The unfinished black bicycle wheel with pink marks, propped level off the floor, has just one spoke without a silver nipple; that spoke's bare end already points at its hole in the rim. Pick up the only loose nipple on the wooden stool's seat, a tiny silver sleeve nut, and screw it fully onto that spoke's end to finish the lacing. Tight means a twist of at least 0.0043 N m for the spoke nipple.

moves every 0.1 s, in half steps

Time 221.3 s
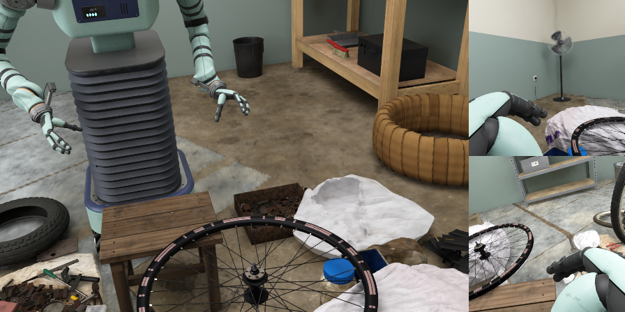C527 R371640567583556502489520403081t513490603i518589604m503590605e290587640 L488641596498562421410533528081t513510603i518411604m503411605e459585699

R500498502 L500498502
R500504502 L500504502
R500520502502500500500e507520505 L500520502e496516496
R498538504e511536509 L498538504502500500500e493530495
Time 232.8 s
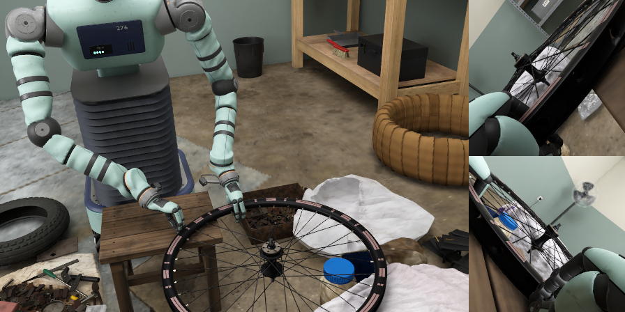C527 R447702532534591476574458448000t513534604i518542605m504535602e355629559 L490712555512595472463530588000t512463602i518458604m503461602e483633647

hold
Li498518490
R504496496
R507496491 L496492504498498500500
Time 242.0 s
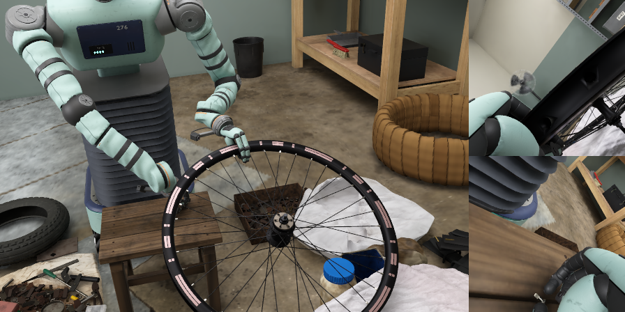C527 R445707565503600499542500591007t515526590i515553592m505537563e385613555 L498652540537580452452561563000t513464602i518460604m506462603e486632650

hold
hold
hold
R496494502
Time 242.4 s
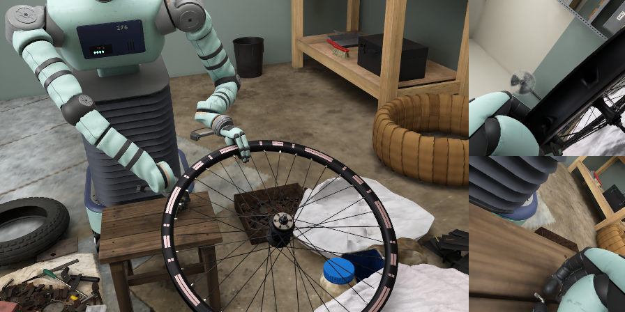C527 R445707565503600499542500591007t515526590i515553592m505537563e385613555 L498652540537580452452561563000t513464602i518460604m506462603e486632650

hold
hold
R498494500
hold
hold
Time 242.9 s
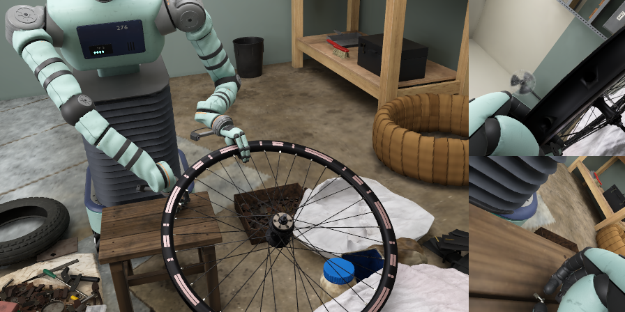C527 R445707565503600499542500591007t515526590i515553592m505537563e385613554 L498652540537580452452561563000t513464602i518460604m506462603e486632650

R498496502
hold
hold
R498496502
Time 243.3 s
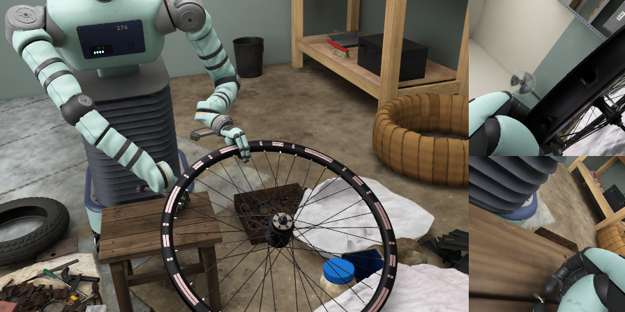C527 R445707565503600499542500591007t515526590i515553592m505537563e385613554 L498652540537580452452561563000t513464602i518460604m506462603e486632650

Re497510508
hold
R496496500
hold
hold
